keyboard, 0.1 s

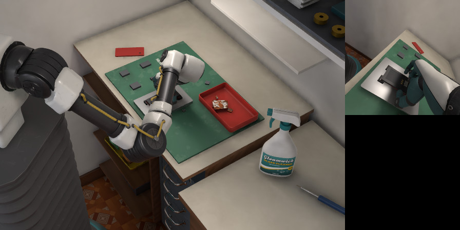R -41 1246 1254, -9 100 -5, -58 -1 82, 33, tips 15 14 109, 15 80 110, 6 45 70, -10 41 60, -22 40 55. Base. Camera 2172, -1 73 68, 100 1 0

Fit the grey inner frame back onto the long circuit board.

> l1 ring 0 1 2
